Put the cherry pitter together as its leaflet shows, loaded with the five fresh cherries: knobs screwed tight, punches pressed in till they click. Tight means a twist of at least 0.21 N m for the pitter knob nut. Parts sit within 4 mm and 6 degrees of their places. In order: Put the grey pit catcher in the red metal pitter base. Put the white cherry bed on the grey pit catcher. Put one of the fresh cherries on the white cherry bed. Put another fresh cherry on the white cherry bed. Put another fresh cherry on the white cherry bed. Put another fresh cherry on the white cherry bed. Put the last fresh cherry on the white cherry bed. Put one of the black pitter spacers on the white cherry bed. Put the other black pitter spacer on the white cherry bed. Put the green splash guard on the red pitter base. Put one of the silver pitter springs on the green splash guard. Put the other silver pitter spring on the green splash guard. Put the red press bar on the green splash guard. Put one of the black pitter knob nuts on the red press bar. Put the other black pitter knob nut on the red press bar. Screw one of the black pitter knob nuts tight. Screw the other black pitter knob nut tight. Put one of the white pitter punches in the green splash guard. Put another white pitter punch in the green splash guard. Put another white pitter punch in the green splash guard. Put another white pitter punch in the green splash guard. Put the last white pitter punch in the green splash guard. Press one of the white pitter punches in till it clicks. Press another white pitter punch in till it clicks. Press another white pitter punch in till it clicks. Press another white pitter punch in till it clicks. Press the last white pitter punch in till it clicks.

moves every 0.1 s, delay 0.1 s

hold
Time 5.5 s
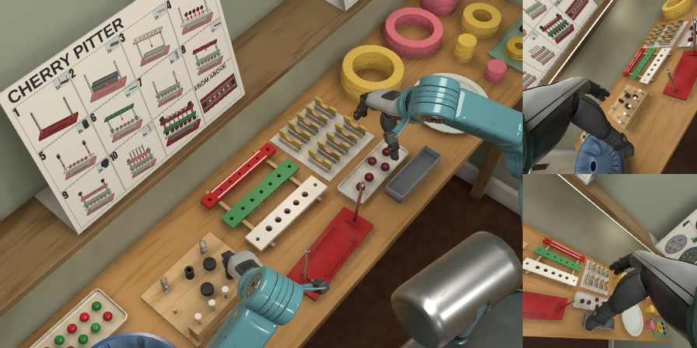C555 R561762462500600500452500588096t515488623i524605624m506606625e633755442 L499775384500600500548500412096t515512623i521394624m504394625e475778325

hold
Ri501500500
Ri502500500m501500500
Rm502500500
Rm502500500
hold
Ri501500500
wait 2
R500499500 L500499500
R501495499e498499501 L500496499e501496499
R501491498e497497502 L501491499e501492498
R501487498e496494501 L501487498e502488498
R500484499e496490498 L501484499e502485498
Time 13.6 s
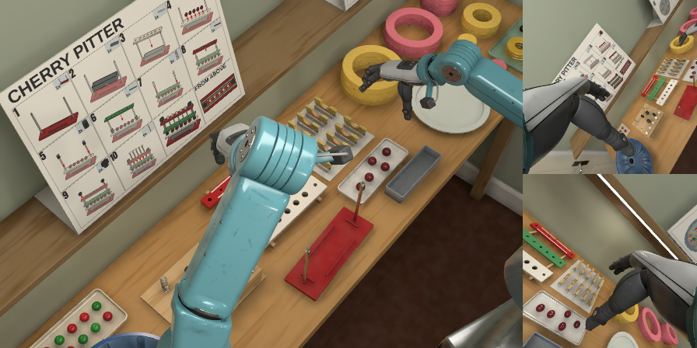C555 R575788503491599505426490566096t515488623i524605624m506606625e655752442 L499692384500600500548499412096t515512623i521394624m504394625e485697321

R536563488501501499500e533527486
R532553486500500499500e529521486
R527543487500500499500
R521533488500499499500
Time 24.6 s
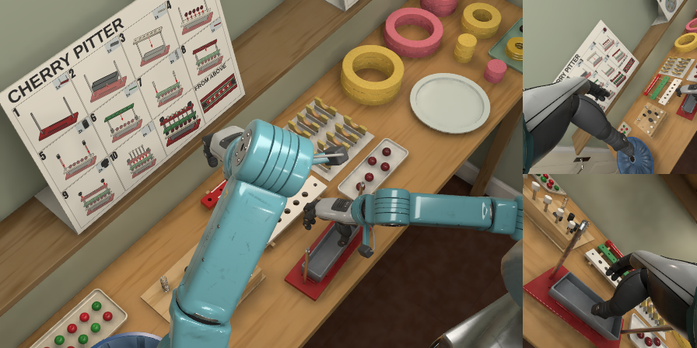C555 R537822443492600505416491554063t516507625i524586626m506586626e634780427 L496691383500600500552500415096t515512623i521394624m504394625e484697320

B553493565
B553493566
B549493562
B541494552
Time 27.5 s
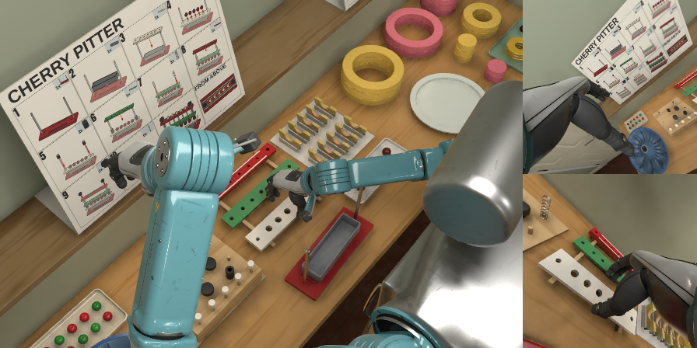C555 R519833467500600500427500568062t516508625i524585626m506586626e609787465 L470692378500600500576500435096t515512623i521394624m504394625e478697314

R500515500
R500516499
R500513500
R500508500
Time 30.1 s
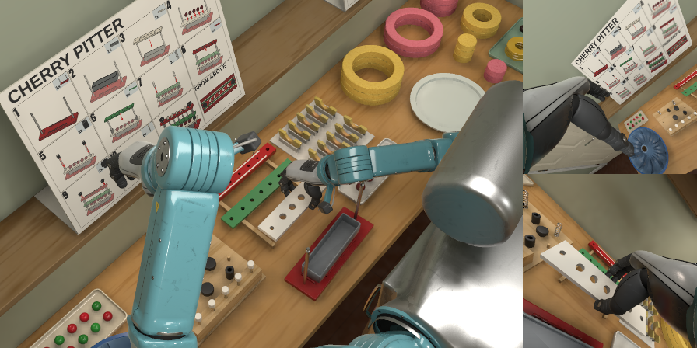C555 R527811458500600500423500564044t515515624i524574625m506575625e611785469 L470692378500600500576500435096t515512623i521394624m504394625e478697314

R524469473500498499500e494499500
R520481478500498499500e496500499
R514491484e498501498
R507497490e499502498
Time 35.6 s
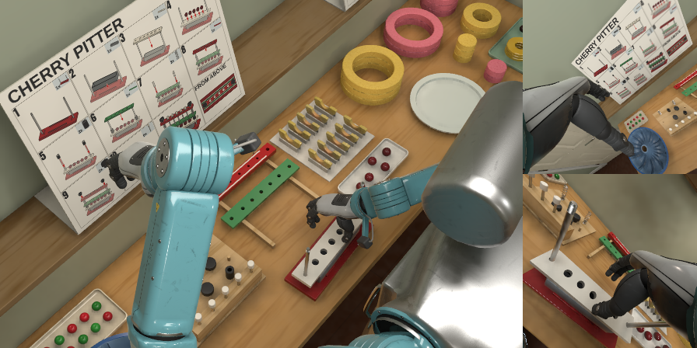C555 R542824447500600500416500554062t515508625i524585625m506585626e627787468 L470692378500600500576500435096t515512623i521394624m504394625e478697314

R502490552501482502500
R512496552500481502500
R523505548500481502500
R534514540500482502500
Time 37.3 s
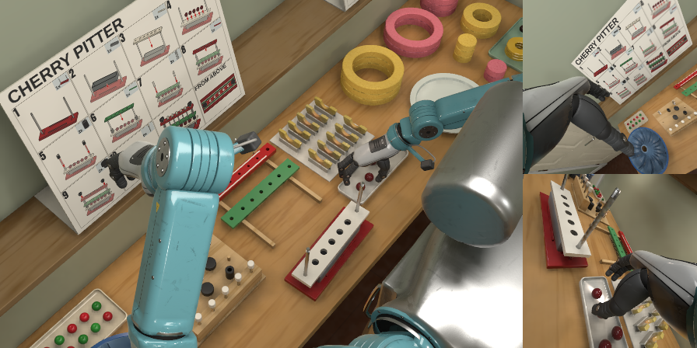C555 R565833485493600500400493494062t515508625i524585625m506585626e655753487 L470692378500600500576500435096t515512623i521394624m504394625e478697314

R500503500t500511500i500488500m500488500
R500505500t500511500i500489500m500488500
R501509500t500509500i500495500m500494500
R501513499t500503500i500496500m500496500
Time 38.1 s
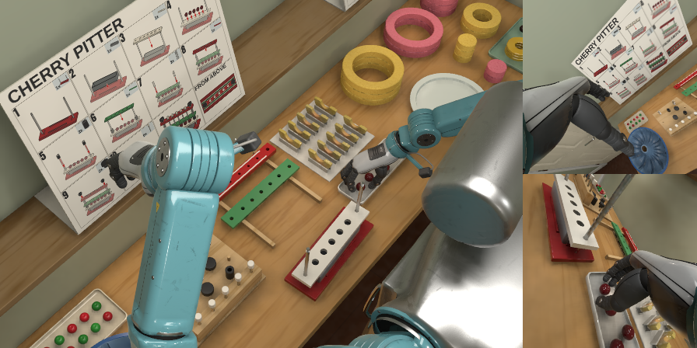C555 R565840485493600500400493494029t515524624i524568625m506568625e654757486 L470692378500600500576500435096t515512623i521394624m504394625e478697314

Ri500501500m500501500
Ri500501500
hold
Rt500506500i500496500m500495500
hold
Rt500506500i500495500
Rt500505500i500495500m500495500
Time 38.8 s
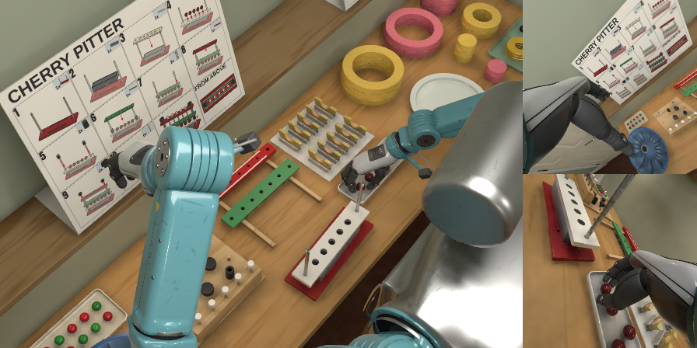C555 R565841485493600500400493494022t515528625i524566625m506565625e653757486 L470692378500600500576500435096t515512623i521394624m504394625e478697314

Rt500501500i500496500m500498500
Ri500495500m501500500
Rt500505498i499499499m500498499
Rt501510497i499498499m500497498
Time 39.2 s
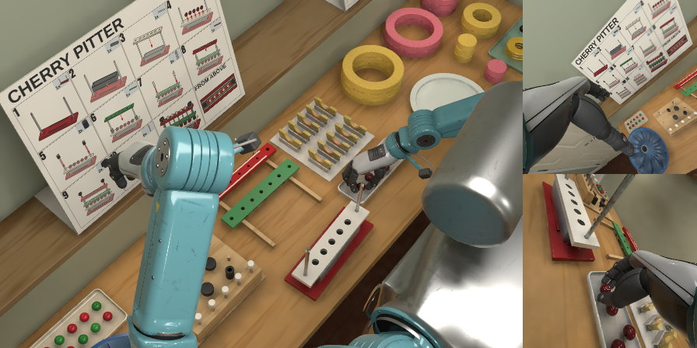C555 R565840485493600500400493494018t515529625i524562626m506563626e653757486 L470692378500600500576500435096t515512623i521394624m504394625e478697314

Ri499499499
Ri500497499m500496499
R500495500
R499487500m500496499
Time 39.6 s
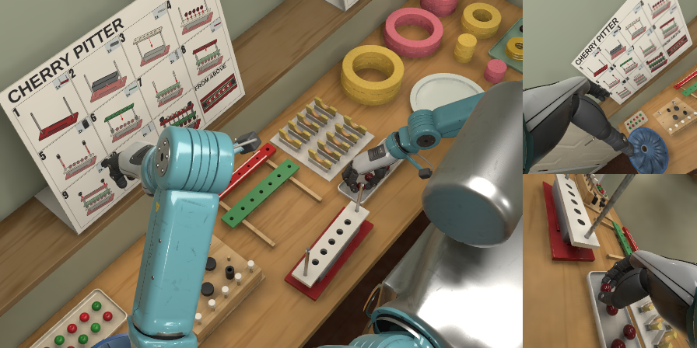C555 R565841485493600500400493494016t515532624i524563625m506563625e653757486 L470692378500600500576500435096t515512623i521394624m504394625e478697314

R493479497
R484475492500501500500
R475474485500502500500m499495498
R468474479500502500500t500508498i499496499
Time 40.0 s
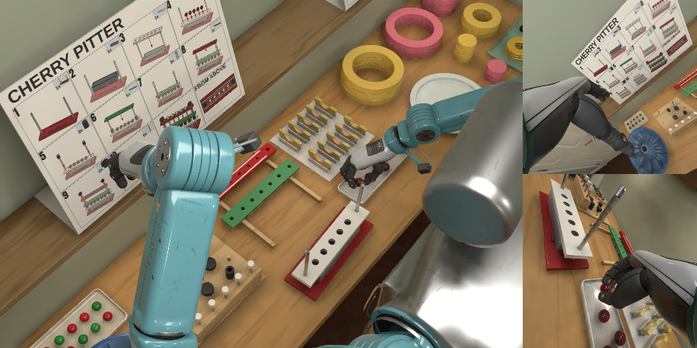C555 R562833484493600500400493494016t515532624i524562625m507563625e654755486 L470692378500600500576500435096t515512623i521394624m504394625e478697314

R466474474500502500500
R467476470500502500500t501509498e475516500
R469479466500502500500e472518498
R471483462500502501500e470521495
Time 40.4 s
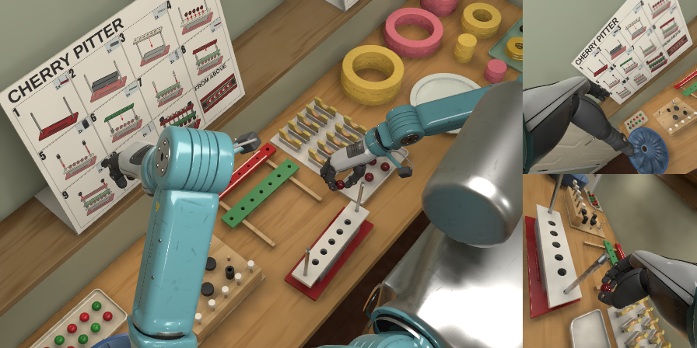C555 R548822473493600500400493498016t515532624i524562625m506563625e645761486 L470692378500600500576500435096t515512623i521394624m504394625e478697314

R474487458500503501500
R479492454t500510497
R484497452500502500500
R489503451500502500500
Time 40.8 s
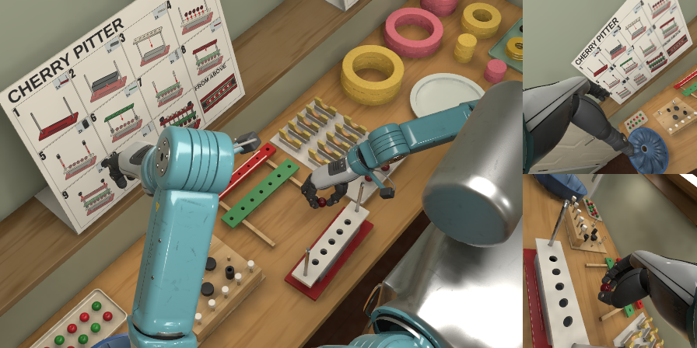C555 R537817456493600500400493501015t516532624i524562625m506563625e633771483 L469692378500600500576500435096t515512623i521394624m504394625e478697314

R494507452500503500500i499495499m500495498
R498511455
R499511463500502500500
R500509475
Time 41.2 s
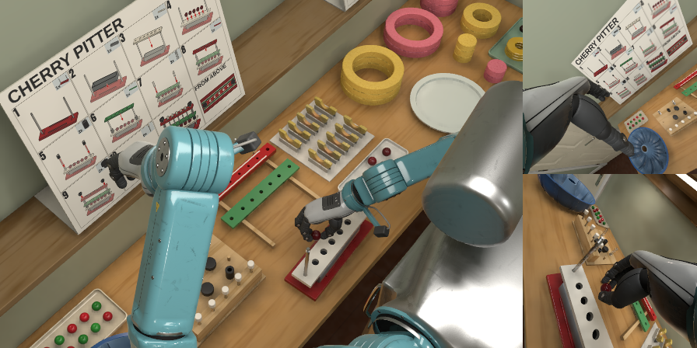C555 R534819436493600500400493505015t515532624i524562625m506563625e624783473 L470692378500600500576500435096t515512623i521394624m504394625e478697314

R500506486
R500503494
R500501498
hold
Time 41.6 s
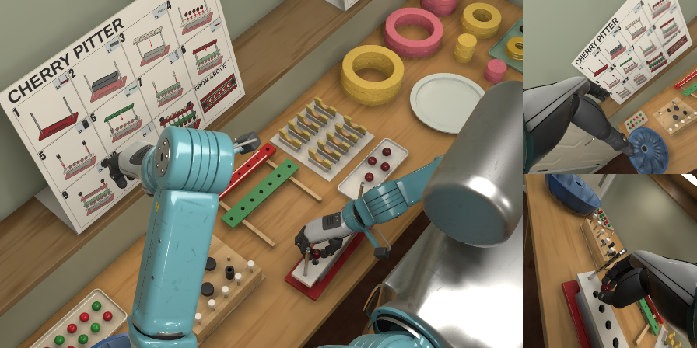C555 R534822429493600501400493506015t515532624i524562625m506563625e622787468 L470692378500600500576500435096t515512623i521394624m504394625e478697314

hold
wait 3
R499507500e500500501
R499514499e502501499
R500516500500501500500e503502497
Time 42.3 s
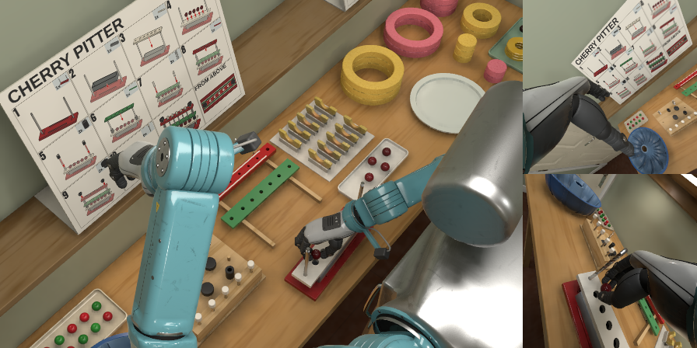C555 R534823429493600500400493506015t515532624i524562625m506563625e622787468 L470692378500600500576500435096t515512623i521394624m504394625e478697314

R501513500
R501507500
hold
hold
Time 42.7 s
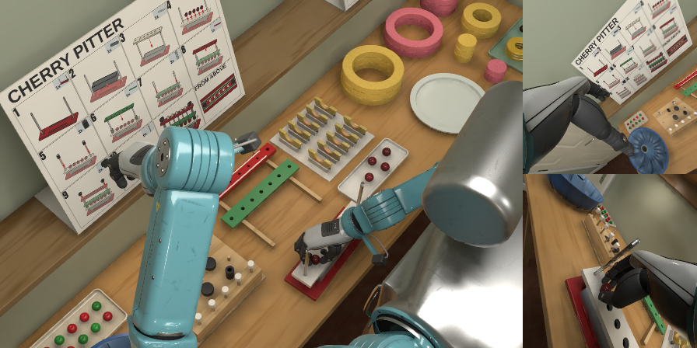C555 R534828429493600501400493507015t515532624i524562625m506563625e623787467 L470692378500600500576500435096t515512623i521394624m504394625e478697314

Rt500505499i500498499m500497499
Rt501500500i500500501m500499500
Rt500499500i500501500m500501500
Rt500498500i500502500m500502500
R499500500t500498500m500502500
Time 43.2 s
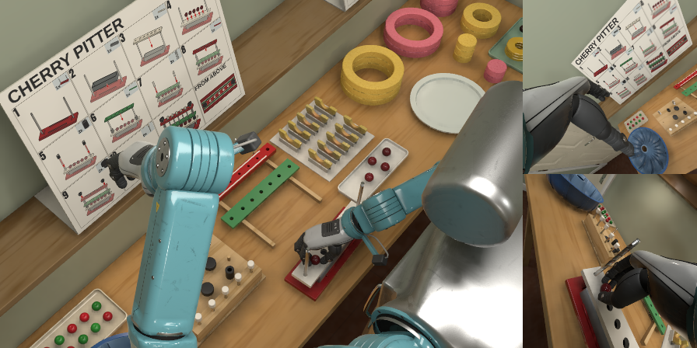C555 R534828428493600501400493507017t515531624i524563626m506564626e623787467 L470692378500600500576500435096t515512623i521394624m504394625e478697314

Rt500497500i500503500m500503500
R500500500t500494500i500505500m500505500
Rt500493500m500503500
Rt500494500
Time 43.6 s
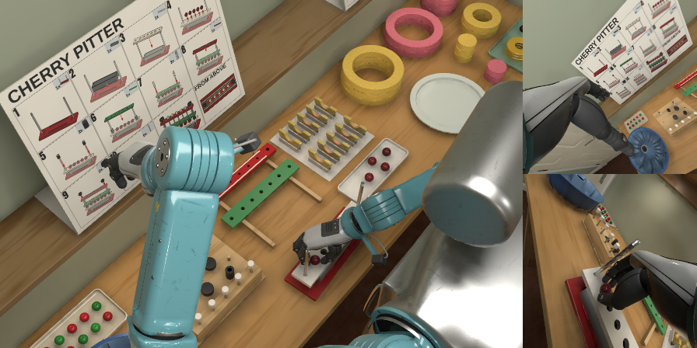C555 R534828428493600501400493507023t515528624i524566626m506567626e623787467 L470692378500600500576500435096t515512623i521394624m504394625e478697314

Rt500495500
R500499500t500497500
R500498500
R500493501t500501500
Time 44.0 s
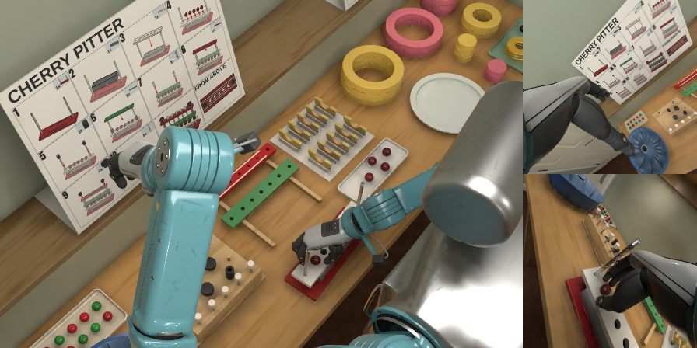C555 R534828428493600501400493507032t515522624i524569626m506569626e623787467 L470692378500600500576500435096t515512623i521394624m504394625e478697314

R500487503500499500500t500503500
R501483512500498500500
R502484526500497500500
R504487539500496500500
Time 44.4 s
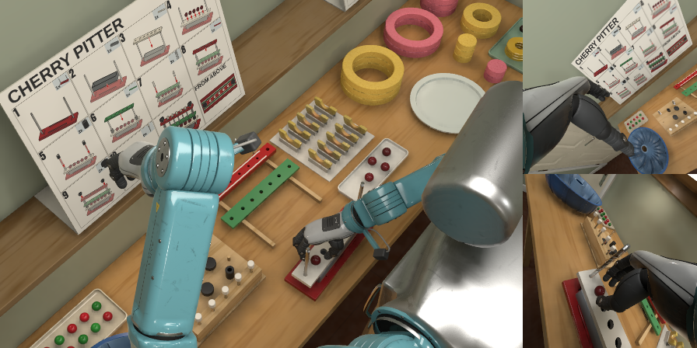C555 R534823430493600500400493505030t515524624i524569626m506569626e622786470 L470692378500600500576500435096t515512623i521394624m504394625e478697314

R507490548500495500500
R510492552500494500500
R513494553500494500500
R517496552500495500500
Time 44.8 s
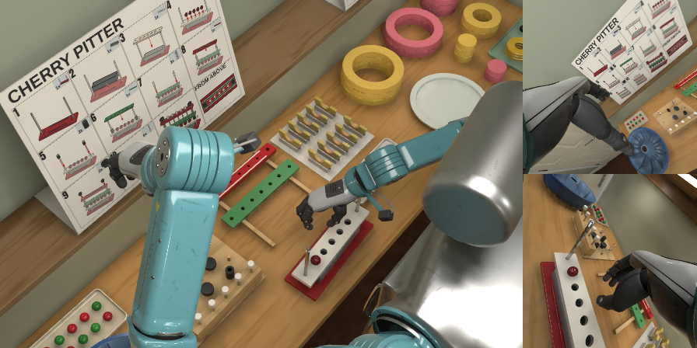C555 R537819449493600500400493498029t515525624i524569626m506569626e631774481 L470692378500600500576500435096t515512623i521394624m504394625e478697314

R521499551500495500500
R526503548500495500500
R531507545500496500500
R535512539499496500500
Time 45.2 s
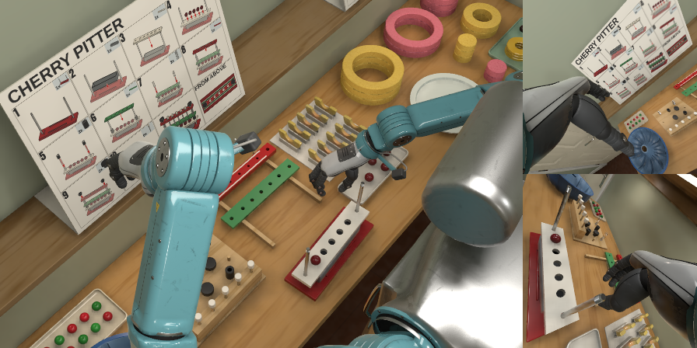C555 R546818470493600500401493490029t515525624i524569626m506569626e643760488 L470692378500600500576500435096t515512623i521394624m504394625e478697314

R538518534499496500500
R538523530500496499500
R536526526500497499500
R528523521500498500500
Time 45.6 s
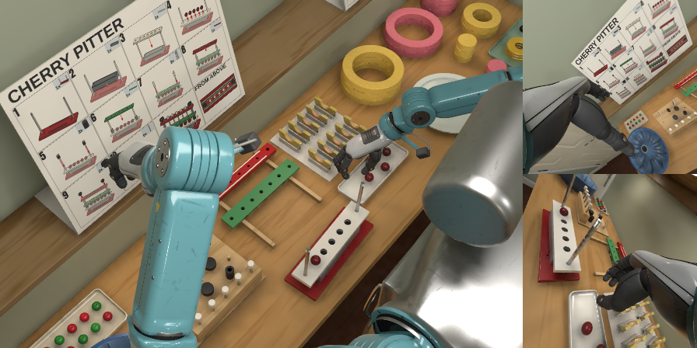C555 R561825485493600499401493485029t515525624i524569626m506569626e654751488 L470692378500600500576500435096t515512623i521394624m504394625e478697314

R520518515500498500500
R511511509
R505505504
hold
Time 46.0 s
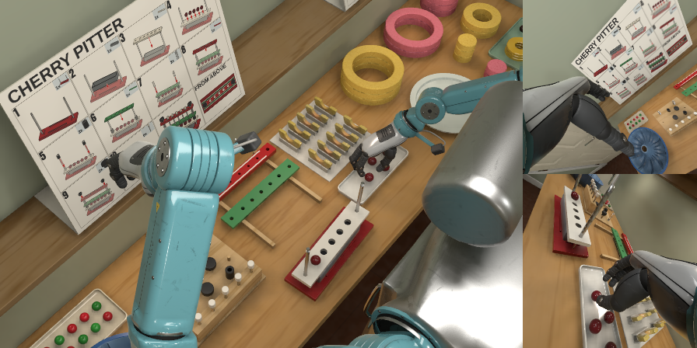C555 R570833492493600498402493482029t515525624i524569626m506569626e657750487 L470692378500600500576500435096t515512623i521394624m504394625e478697314

R500501500
hold
hold
hold
R500508499
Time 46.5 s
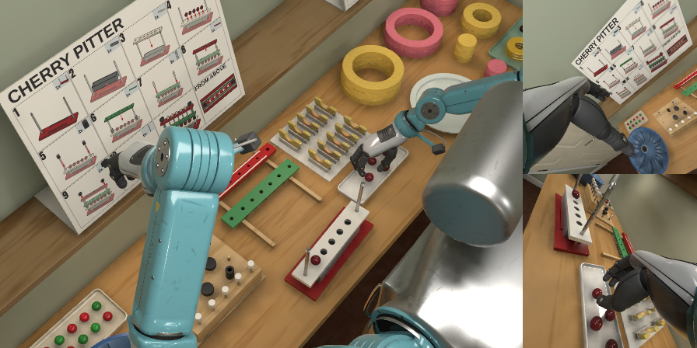C555 R570833492493600498402493482029t515525624i524569626m506569626e657750487 L470692378500600500576500435096t515512623i521394624m504394625e478697314

R501516499
R501518499
R500515500
R500509500
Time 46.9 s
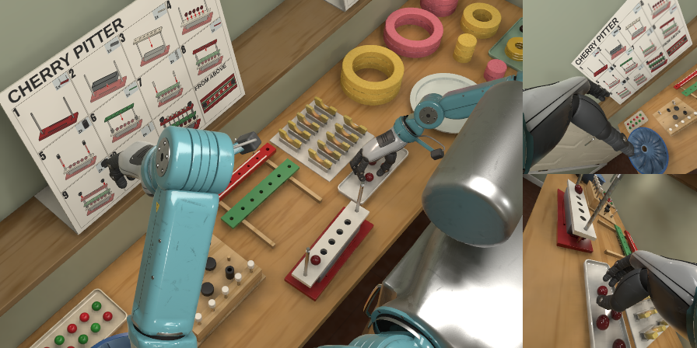C555 R571838492493600498402493482029t515525624i524569626m506569626e656753486 L470692378500600500576500435096t515512623i521394624m504394625e478697314

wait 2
R500500500
hold
Rt500504500i500494500m501494500
hold
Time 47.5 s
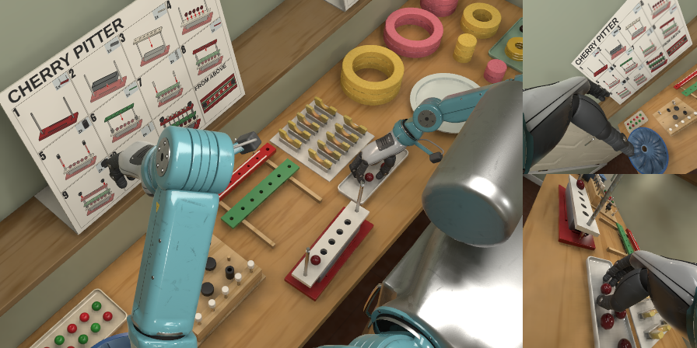C555 R571841492493600498402493482029t515525624i524569626m506569626e655754486 L470692378500600500576500435096t515512623i521394624m504394625e478697314

Rt500504500i500494499m500494499
Rt500504500i500493499m500494499
Rt500504500i500494500m500494500
Rt500499500m499500500
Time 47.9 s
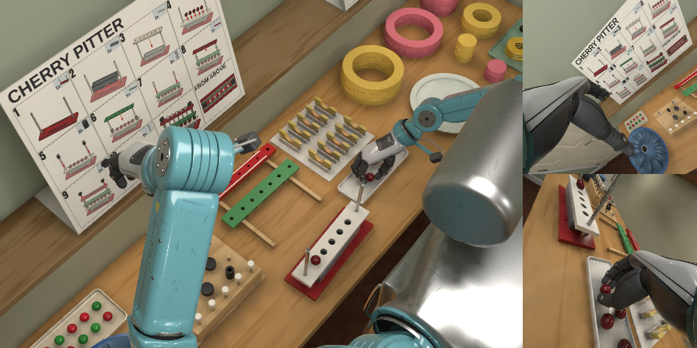C555 R571841492493600498402493482018t515528625i524561625m507562625e655754486 L470692378500600500576500435096t515512623i521394624m504394625e478697314

Rt500503499i499501500m500499499
Rt500507498i499500499m500498498
Rt501511497i499498498m500496498
Rt501508498m500497499
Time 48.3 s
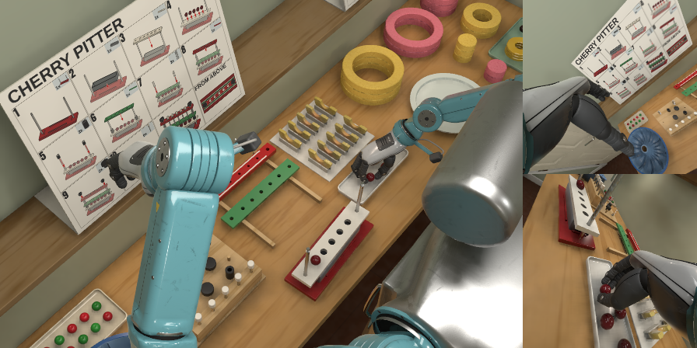C555 R571840492493600498402493482017t515529624i524561625m507562625e655754486 L470692378500600500576500435096t515512623i521394624m504394625e478697314

R499495500m500496499
R499486500t500507499e502489504
R493479497501502500500
R483477492501506500500
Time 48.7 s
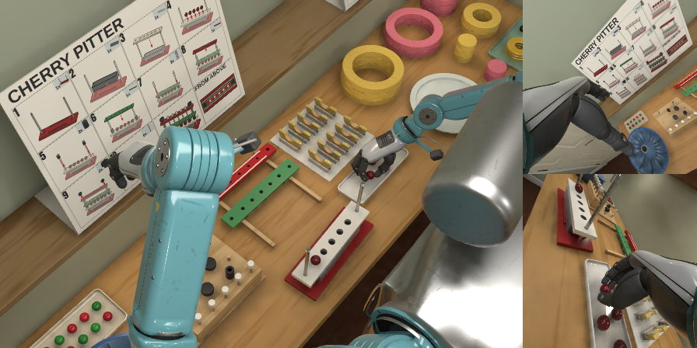C555 R570837492493600499402493482016t516530624i524561625m507561625e655753487 L470692378500600500576500435096t515512623i521394624m504394625e478697314

R474476485500508500500t500508498m499495498
R467476479499510500500i499496499
R463476474499511500500t500509498
R463479470500512500500
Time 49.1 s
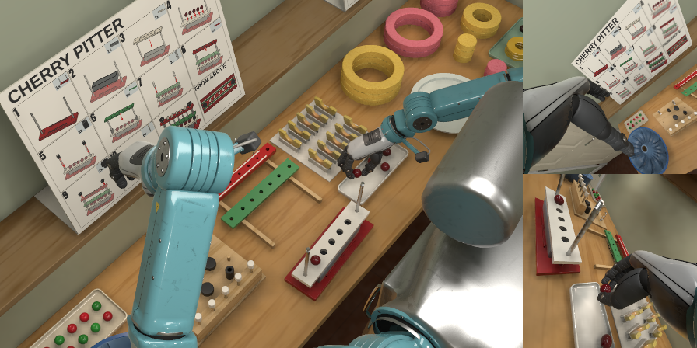C555 R559827485493600499400493494016t515530624i524561625m506561625e653752488 L470692378500600500576500435096t515512623i521394624m504394625e478697314

R467482466500513500500t500510497m500495498
R470484462500513501500
R474488458500512501500
R479492454501512500500
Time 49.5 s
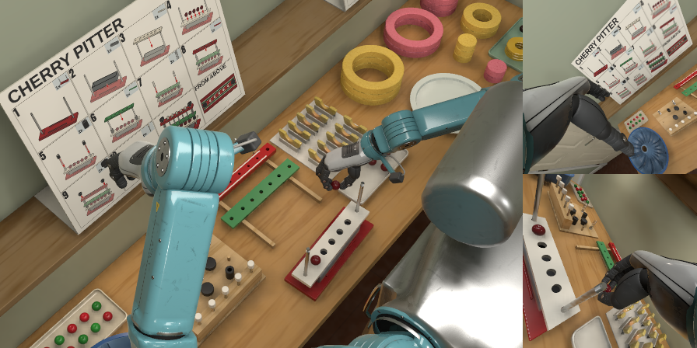C555 R545819470493600501401493512015t515531624i523561625m506561625e644762486 L470692378500600500576500435096t515512623i521394624m504394625e478697314

R484497451501512500500
R490501450500512500500
R495505451500512500500
R498508454500511500500
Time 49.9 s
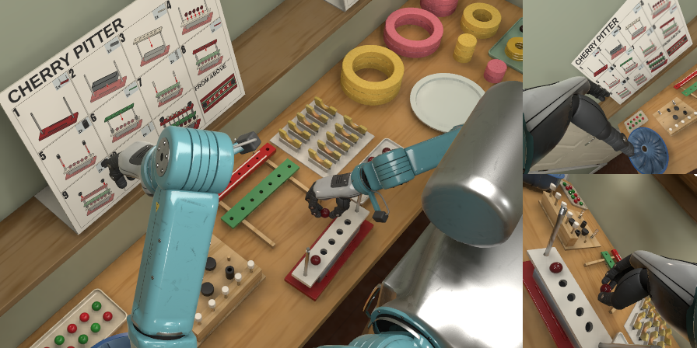C555 R539819450493600502405493529015t515531624i523561625m506561625e632778478 L469692378500600500576500435096t515512623i521394624m504394625e478697314

R499508462500509500500
R500506474500506500500
R500504485500504500500
R500502494
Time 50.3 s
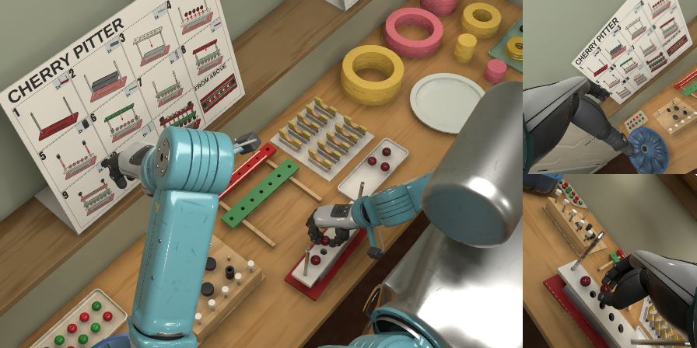C555 R539821436493600503409493540015t515531624i523561625m506561625e625789466 L470692378500600500576500435096t515512623i521394624m504394625e478697314

R500501497
hold
hold
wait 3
R500507500e500499501
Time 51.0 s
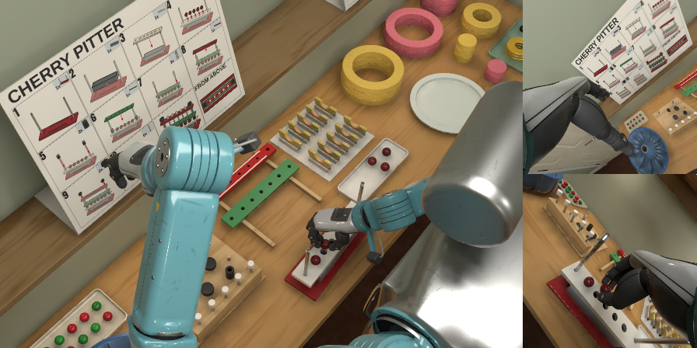C555 R539822435493600503409493541015t515531624i523561625m506561625e624790464 L470692378500600500576500435096t515512623i521394624m504394625e478697314

R500514500501500500500e501499500
R500516501
R500513500
R500508500
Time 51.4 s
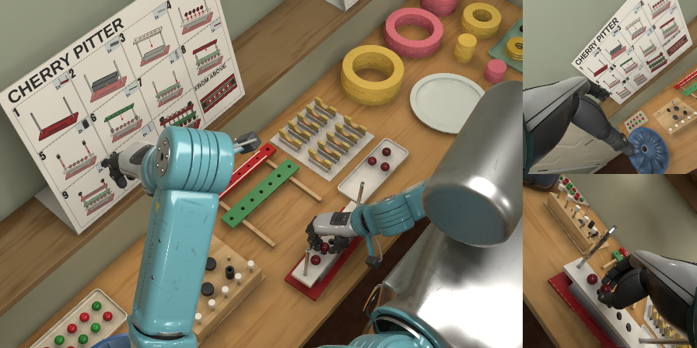C555 R539826435494600504409493541015t515531624i523561625m506561625e625790464 L470692378500600500576500435096t515512623i521394624m504394625e478697314

hold
hold
Rt500506498i500497499m500496498
R500501500t500502500i500499500m500499500
Rt500499500i500501500m500501500
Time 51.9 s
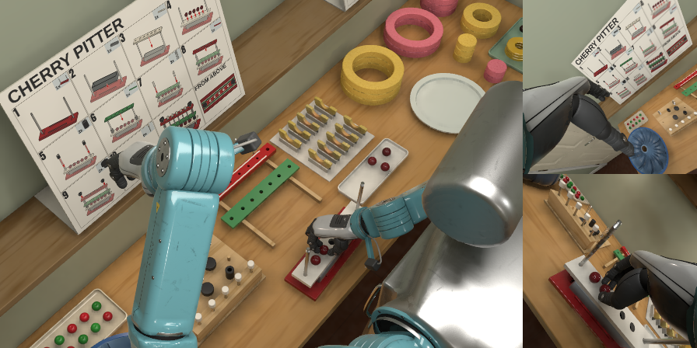C555 R539828435493600504409492541014t515531624i524560625m506561625e625790464 L470692378500600500576500435096t515512623i521394624m504394625e478697314

R500500500t500499500i500502500m500502500
Rt500498500i500502500m500502500
Rt500498500i500503500m500503500
Rt500495500i500506500m500506500
Rt500495500m500506500
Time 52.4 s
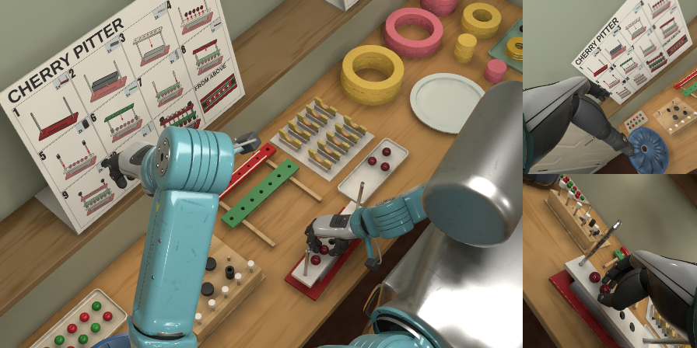C555 R539828435494600503409493541019t515529624i524563625m506564625e625790464 L470692378500600500576500435096t515512623i521394624m504394625e478697314

Rt500497500m500504500
hold
Ri500501500
R500499500
R500496500
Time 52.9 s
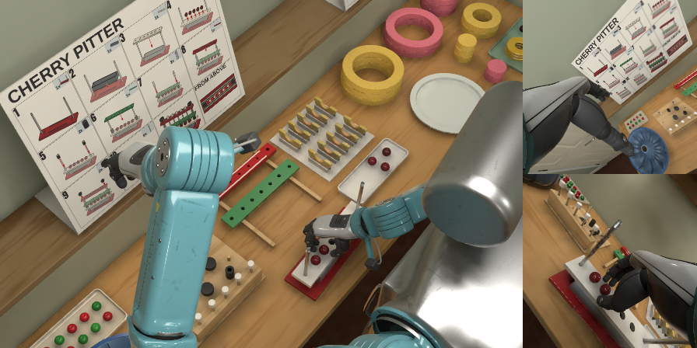C555 R539828435494600503409493541029t515525624i524568625m506569625e625790464 L470692378500600500576500435096t515512623i521394624m504394625e478697314

R500488502
R499480506500498500500
R500474517500494499500
R501472529500491499500
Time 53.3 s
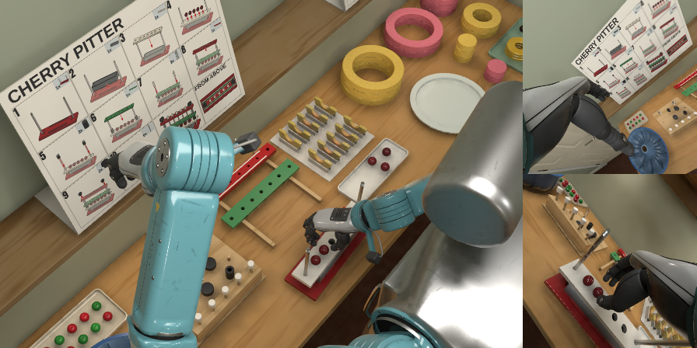C555 R539822437493600503408493539029t515525624i524568625m506569625e625789465 L470692378500600500576500435096t515512623i521394624m504394625e478697314

R503472539500490500500
R506475545499489500500
R510480548499489500500
R514485549500489500500e534456529
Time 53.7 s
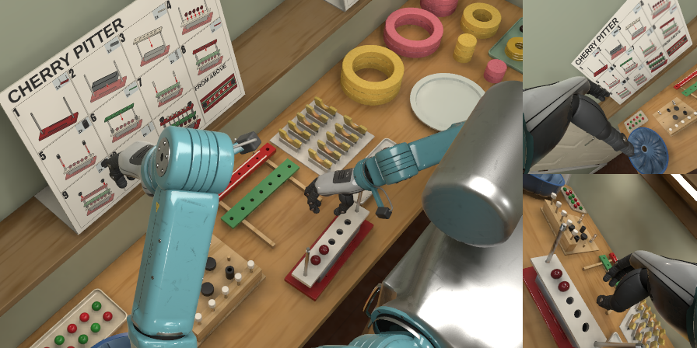C555 R540811453494600502403493525029t515525624i524569625m506569625e630777478 L470692378500600500576500435096t515512623i521394624m504394625e478697314

R519491548500489500500
R522497548500489500500
R525503547499489500500
R528508545499489500500
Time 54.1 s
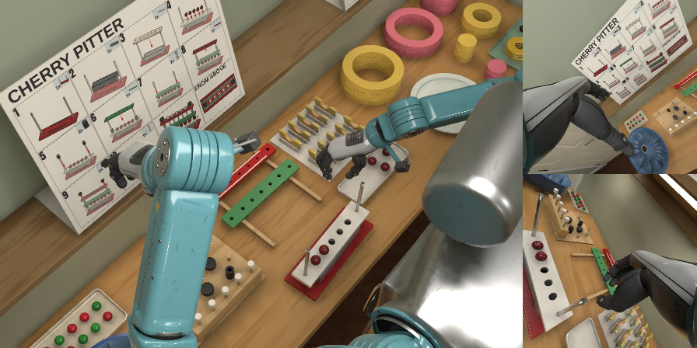C555 R549808473493600501401493509029t515525624i524569625m506569625e645760488 L470692378500600500576500435096t515512623i521394624m504394625e478697314

R530513542500489500500
R531518539500490500500
R532521537500490500500
R533524535500490500500
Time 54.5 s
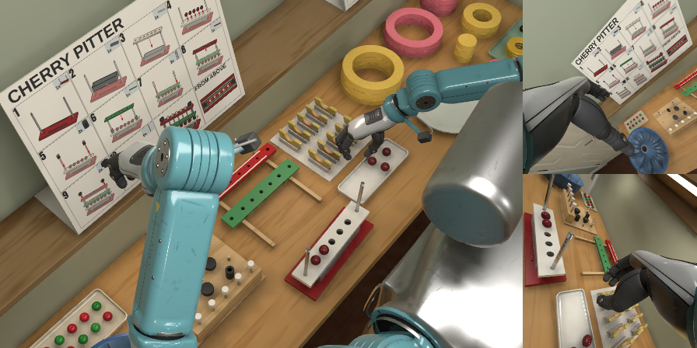C555 R561814491493600500400493494029t515525624i524569625m506569625e656747488 L470692378500600500576500435096t515512623i521394624m504394625e478697314

R534526532500489500500
R533528530500489500500
R531529527500490500500
R527527524500491500500
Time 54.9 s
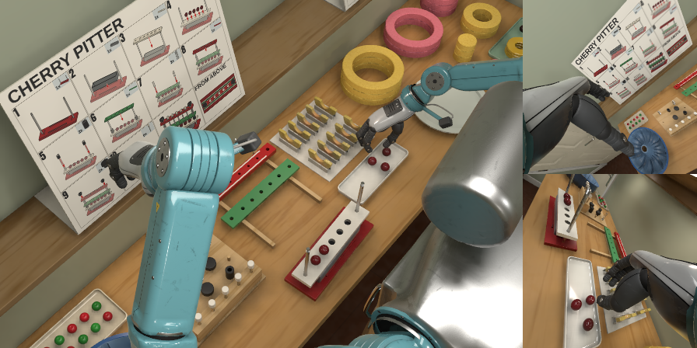C555 R576825504493600498402493479029t515525624i524569625m506569625e659746487 L470692378500600500576500435096t515512623i521394624m504394625e478697314

R520521518500493500500
R513514512500495500500
R507507506
hold
